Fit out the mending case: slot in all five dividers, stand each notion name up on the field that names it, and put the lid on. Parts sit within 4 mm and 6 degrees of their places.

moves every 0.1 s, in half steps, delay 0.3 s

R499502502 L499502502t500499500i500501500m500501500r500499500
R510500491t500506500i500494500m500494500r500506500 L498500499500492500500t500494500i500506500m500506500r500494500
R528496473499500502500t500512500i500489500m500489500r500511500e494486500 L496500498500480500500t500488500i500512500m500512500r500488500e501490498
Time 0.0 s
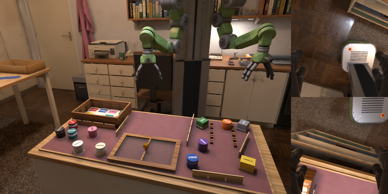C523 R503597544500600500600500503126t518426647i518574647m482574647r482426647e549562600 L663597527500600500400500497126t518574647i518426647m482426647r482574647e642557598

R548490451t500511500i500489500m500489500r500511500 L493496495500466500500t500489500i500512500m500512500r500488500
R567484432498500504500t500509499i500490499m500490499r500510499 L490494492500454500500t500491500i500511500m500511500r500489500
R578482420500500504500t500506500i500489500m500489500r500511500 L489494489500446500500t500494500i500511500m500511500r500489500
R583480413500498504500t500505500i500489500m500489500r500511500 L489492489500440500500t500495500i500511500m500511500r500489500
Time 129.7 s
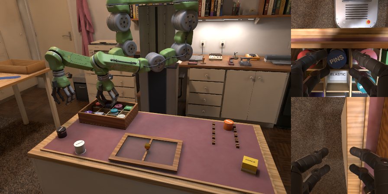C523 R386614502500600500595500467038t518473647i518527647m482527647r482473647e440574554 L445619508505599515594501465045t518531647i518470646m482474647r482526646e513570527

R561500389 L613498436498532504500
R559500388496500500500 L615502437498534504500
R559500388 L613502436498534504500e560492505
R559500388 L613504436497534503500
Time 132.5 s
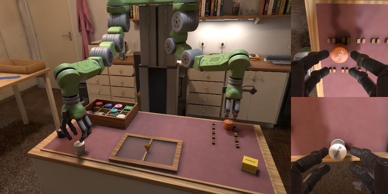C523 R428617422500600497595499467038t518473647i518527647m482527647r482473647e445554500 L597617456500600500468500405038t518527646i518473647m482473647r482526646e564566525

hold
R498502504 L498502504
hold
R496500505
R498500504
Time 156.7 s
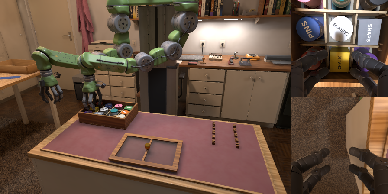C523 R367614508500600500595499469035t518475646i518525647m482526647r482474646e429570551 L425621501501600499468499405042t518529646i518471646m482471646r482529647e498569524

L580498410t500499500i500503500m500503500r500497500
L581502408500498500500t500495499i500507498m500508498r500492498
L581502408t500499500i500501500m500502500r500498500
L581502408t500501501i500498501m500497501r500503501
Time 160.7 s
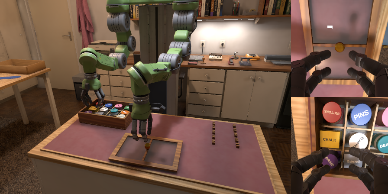C523 R428614492495600506597506477035t518475646i518525647m482526647r482474646e457574559 L494617420500600500471500404032t518524647i518477647m482476647r482524647e529563488

Rt500549494i500489507m500488507r500512508
Rt500554483i500483505m500484505r500515506
Ri500488503m500488503r500512503
Rt500523486i500487500
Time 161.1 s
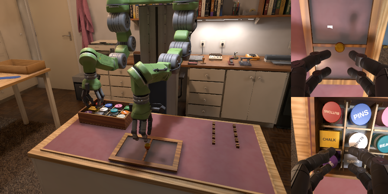C523 R428614492495600506597506477014t518494649i518524651m482524651r482477651e457574558 L494617420500600500471500404032t518524647i518477647m482476647r482524647e529563488

Rt500512492i500485499m500495500
Rt498505495i500481496m500495497r500504496
Rt492497498i500473484m500494486r500508485
Rt486485501i500479466m500497468r500505467
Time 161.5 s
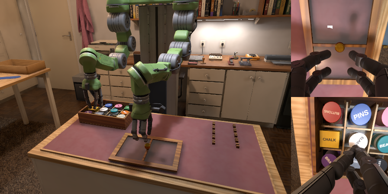C523 R428614492495600506597506477000t518523644i518532658m482511656r482489656e457574558 L494617420500600500471500404032t518524647i518477647m482476647r482524647e529563488

Rt485481501i500484456m500504459r500497459
Rt491485501i500491462m500505466r500494466
Rt495491500i500501483m500504484r500494482
Ri500505497m500504497
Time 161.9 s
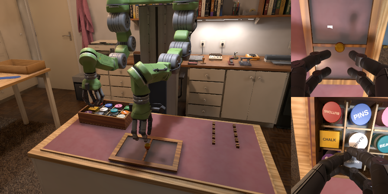C523 R428614492495600506597506477000t507511645i518515640m482506636r482495635e457574558 L494617420500600500471500404032t518524647i518477647m482476647r482524647e529563488

Ri500502497m500501497r500498498
R501506503t500501500
R502520501499500502500i500500497r500500499
R502534501
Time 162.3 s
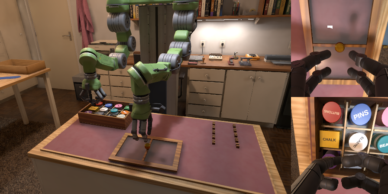C523 R428614492495600506597506477000t500498646i518512612m482511612r482489609e457574558 L494617420500600500471500404032t518524647i518477647m482476647r482524647e529563488

R504536502
R502532501t500500501i500499499
R502528501
R502522501
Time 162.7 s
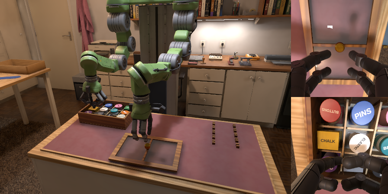C523 R428619492494600506597507477000t500500646i518512609m482511608r482489608e457576559 L494617420500600500471500404032t518524647i518477647m482476647r482524647e529563488

hold
hold
R504502500
R508502497
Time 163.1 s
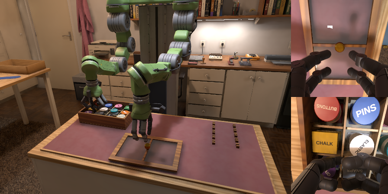C523 R428623492495600506597507477000t500500647i518511608m482511608r482489608e457580559 L494617420500600500471500404032t518524647i518477647m482476647r482524647e529563488

R509502495
R508502497
R505502498
hold
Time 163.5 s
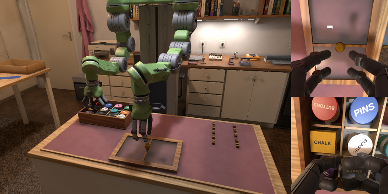C523 R429624491494600505597507477000t500500647i518511608m482511608r482489608e457580559 L494617420500600500471500404032t518524647i518477647m482476647r482524647e529563488

R501496503
R498490504
R499478502
R501468503500498500500
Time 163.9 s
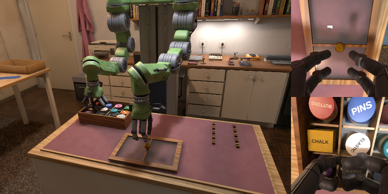C523 R430624490494600506597507477000t500500647i518511608m482511608r482489608e457580559 L494617420500600500471500404032t518524647i518477647m482476647r482524647e529563488

R502464501
R501470503
R501484503
hold
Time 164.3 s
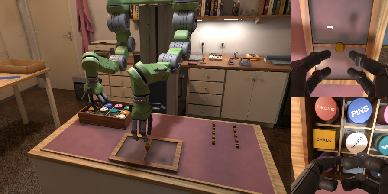C523 R430618491494600505597507478000t500500647i518511608m482511608r482489608e457577558 L494617420500600500471500404032t518524647i518477647m482476647r482524647e529563488

hold
hold
hold
R510502497500488500500
R521502496501472498500
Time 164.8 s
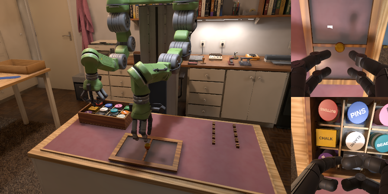C523 R430615491494600505597507478000t500500647i518511608m482511608r482489608e457575558 L494617420500600500471500404032t518524647i518477647m482476647r482524647e529563488

R531502493502456496500
R539500490502446496500
R544500488500440496500
R546502488500436496500
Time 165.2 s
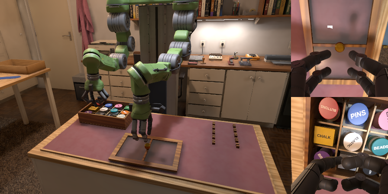C523 R433615490495600505599506491000t500500647i518511608m482511608r482489608e457574558 L494617420500600500471500404032t518524647i518477647m482476647r482524647e529563488

R546500488500434496500
R546502488502434496500
R546502488502436496500
R546502488500436494500e506498490
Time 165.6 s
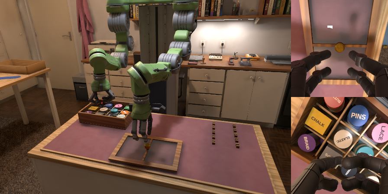C523 R442614487495600504593503536000t500500647i518511608m482511608r482489608e459573558 L494617420500600500471500404032t518524647i518477647m482476647r482524647e529563488

R546500488500436496500e505500489
R544500488500436496500e506498490
R545500486500436496500
R546502488500434496500
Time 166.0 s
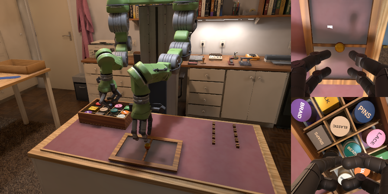C523 R450615485497600503570500571000t500500647i518511608m482511608r482489608e460572557 L494617420500600500471500404032t518524647i518477647m482476647r482524647e529564488

R546500488497434497500e506498490
R546500488497436497500
R543502490499440497500
R539500490499444497500 L499500502500498500500
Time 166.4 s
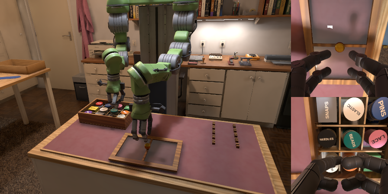C523 R461614481498600502524499597000t500500647i518511608m482511608r482489608e462571555 L494617420500600500471500404032t518524647i518477647m482476647r482524647e529564488

R531502493499456497500
R521500496498470499500
R512500498498484499500
hold
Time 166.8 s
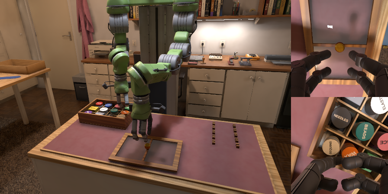C523 R470614479500600501481499598000t500500647i518511608m482511608r482489608e463570553 L494617420500600500472500404032t518524647i518477647m482476647r482524647e528564488

hold
hold
hold
R497518503
R496532505
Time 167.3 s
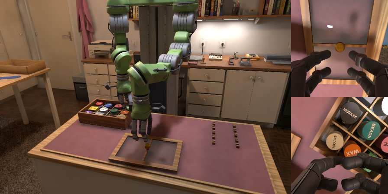C523 R472614478500600500471500596000t500500647i518511608m482511608r482489608e464570553 L494617420500600500472500404032t518524647i518477647m482476647r482524647e528564488

R495532507500502500500
R498526506
R498522504
R501518503
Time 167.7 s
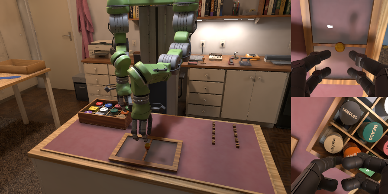C523 R471618478500600500471500596000t500500647i518511608m482511608r482489608e464572553 L494617420500600500472500404032t518524647i518477647m482476647r482524647e528564488

R501512503
R500504500
R497502497
R495502496
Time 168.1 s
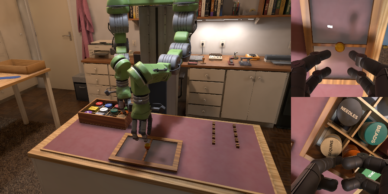C523 R471622479500600500472500596000t500500647i518511608m482511608r482489608e464574554 L494617420500600500472500404032t518524647i518477647m482476647r482524647e528564488

R493502495
R494502493
hold
hold
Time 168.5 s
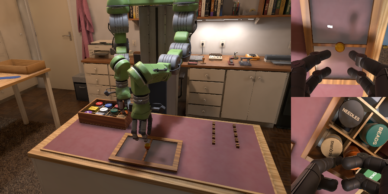C523 R470622478500600500472500596000t500500647i518511608m482511608r482489608e463574554 L494616420500600500472500404032t518524647i518477647m482476647r482524647e528564488

R500498504
R500490504
R501480503
R502472501
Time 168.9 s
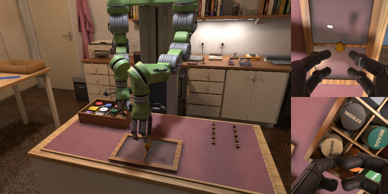C523 R469622477500600500472500596000t500500647i518511608m482511608r482489608e463574553 L494617420500600500472500404032t518524647i518477647m482476647r482524647e528564488

R502472501
R501476503
R501488503
hold
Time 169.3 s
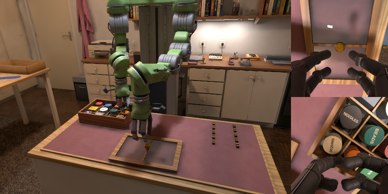C523 R469617477500600500472500596000t500500647i518511608m482511608r482489608e463572553 L494617420500600500472500404032t518524647i518477647m482476647r482524647e528564488

hold
hold
R477500510 L502518501
R450500516 L499536502500502500500
R423502525 L499544502
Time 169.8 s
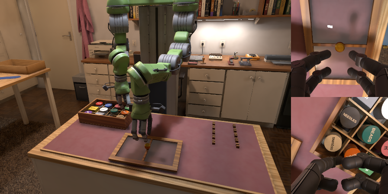C523 R469615477500600500472500596000t500500647i518511608m482511608r482489608e463570552 L494617420500600500472500404032t518524647i518477647m482476647r482524647e528564488

R403502532 L499542502
R391500535 L499538502
R383500537 L499532502t500497500i500502500m500503500r500497500
R382500536 L501520503t500493498i500510497m500511497r500490497
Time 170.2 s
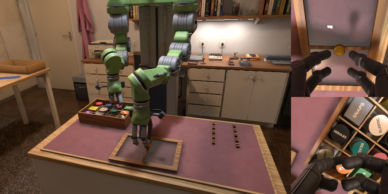C523 R457615481501600500472500596000t500500647i518511608m482511608r482489608e461570555 L494623419500600501471501404032t518524647i518477647m482476647r482524647e528566488

R383502538 L501512503t500498500i500502500m500503500r500498500
R383500538 L502504501t500495500i500504500m500505500r500496500
R381502538 Lt500501501i500497501m500503501r500498501
R380500535 Lr500496500
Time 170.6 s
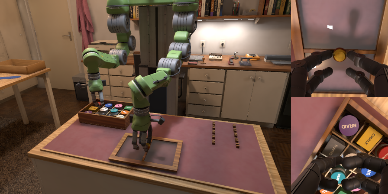C523 R433614488501600500472501596000t500500647i518511608m482511608r482489608e458569559 L494629420500600500471501404023t518520646i518481645m482482646r482519646e528569488

R382500536 Lm500505500r500496500
R391500535 Lm500505500r500496500
R401500531 Lm500505500r500496500
R423500525 Lm500505500r500496500
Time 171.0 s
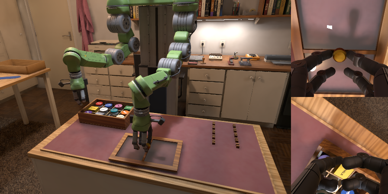C523 R407614495501600500472500596000t500500647i518511608m482511608r482489608e452567558 L494629420500600500471500404026t518520647i518479646m482485647r482516646e529569488

R447500517 Lm500505500r500496500
R475500509 Lm500505500r500496500
R492500503 Lm500504500r500495500
Lr500495500
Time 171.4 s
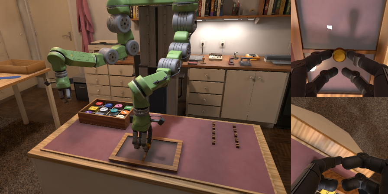C523 R388614501501600500472500596000t500500647i518511608m482511608r482489608e443565555 L494629420500600500471500404026t518521647i518478646m482491647r482512646e529569489

Lt500498500i500501500r500497500
Lt500485494i500519493m500519489r500482490
Lt500497499i500502500m500502499r500497499
Lt500498500i500502500m500504499r500496499
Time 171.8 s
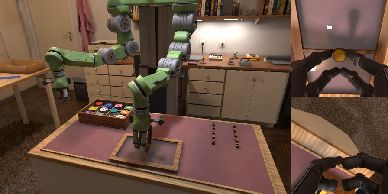C523 R386614502501600500472500596000t500500647i518511608m482511608r482489608e441565554 L494629420500600500471500404026t518520647i518478646m482494647r482508647e529569489

Lt500486494i500520492m500522488r500479488
Lt500473487i500537480m500537474r500463475
Lt500468482i500543473m500543465r500458466
Lt500469482m500542465
Lt500474486i500536479m500537473r500464474
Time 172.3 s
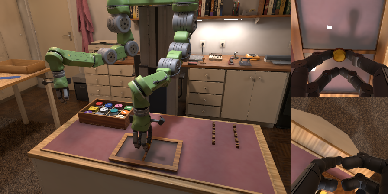C523 R386614502500600500472500596000t500500647i518511608m482511608r482489608e442565554 L494629420500600500471500404020t518517646i518482646m482495647r482506647e529569489

L502498501t500481491i500528486m500529481r500471482
L502496501t500487495i500521492m500522488r500478489
L502490501
L501482503i500521491r500478488
L500462504
L495440511t500484493i500523490m500525486r500475486
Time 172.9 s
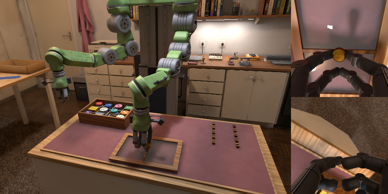C523 R386614502500600500472500596000t500500647i518511608m482511608r482489608e442565554 L494629420500600500471500404018t518516646i518482646m482496646r482506646e529569488

L482420529t500480491i500528487m500529482r500471483
L465420553t500477488i500532483m500533477r500467478
L448442578t500474486i500536479m500536473r500464474
R501500503 L436472597501502498500t500472484i500539476m500539469r500461470
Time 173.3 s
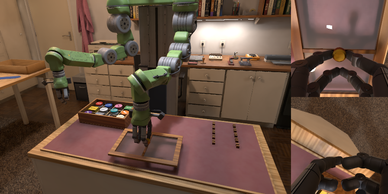C523 R386614502500600500472500596000t500500647i518511608m482511608r482489608e442565554 L494623420500600500471500404019t518516646i518482646m482496647r482506646e529567489

L433492605t500470482i500543472m500542465r500458466
L431498606502502501500
L431502606502502501500t500470483
L431502606
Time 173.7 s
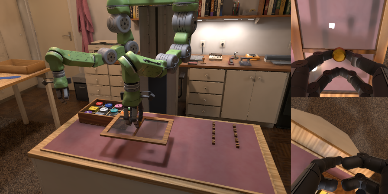C523 R386614502500600500472500596000t500500647i518511608m482511608r482489608e442565554 L483609435500600499470499404017t518516646i518482646m482496646r482505646e525565498

L433502606
L433500606502502501500
L433500606
L432500604500502500500
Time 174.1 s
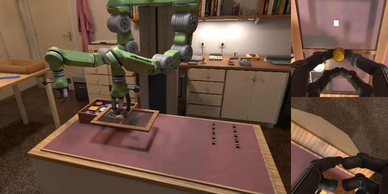C523 R386614502500600500472500596000t500500647i518511608m482511608r482489608e442565554 L468609457500600499469500405017t518515645i518482646m482496646r482505646e521568509

L436502597
L445500588502502501500
L457500569
L472500547
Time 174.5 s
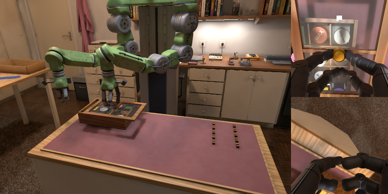C523 R386614502500600500472500596000t500500647i518511608m482511608r482489608e442565554 L453609479500600499468500405017t518515645i518482646m482496646r482505646e516570518

L486498524
hold
hold
hold
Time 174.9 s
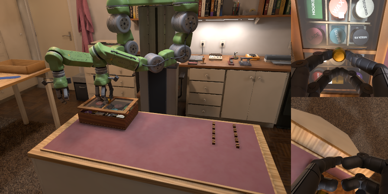C523 R386614502500600500472500596000t500500647i518511608m482511608r482489608e442565554 L443609494500600500467500405017t518515645i518482646m482496646r482505646e511570523

hold
L502512501
L502522501503500499500
L502522501
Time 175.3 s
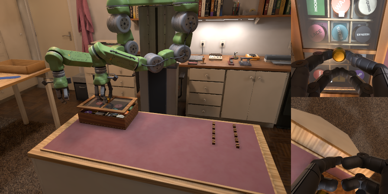C523 R386614502500600500472500596000t500500647i518511608m482511608r482489608e442565554 L443609495500600500467500406017t518515645i518482646m482496646r482505646e511570524

L501516498
L502516501
L504514502
L504510502
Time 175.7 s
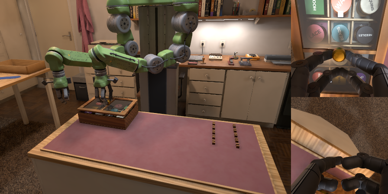C523 R386614502500600500472500596000t500500647i518511608m482511608r482489608e442565554 L442612495501600502467502406017t518515645i518482646m482496646r482505646e511572523

hold
hold
L502504501t500477489i500535481m500534476r500466477
Lt500492497i500513496m500513494r500487494
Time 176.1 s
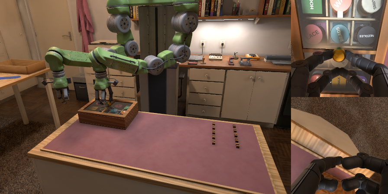C523 R386614502500600500472500596000t500500647i518511608m482511608r482489608e442565554 L443615495501600501467502406017t518515645i518482646m482496646r482505646e511573523

Lt500501500i500500501m500499500r500501500
Lt500501500i500499500
Lt500501500i500499500m500499500r500501500
Lt500501499i500498499m500499499r500501499
Lt500505500i500495500m500494500r500506500
Lt500510501i500491500m500487500r500514500
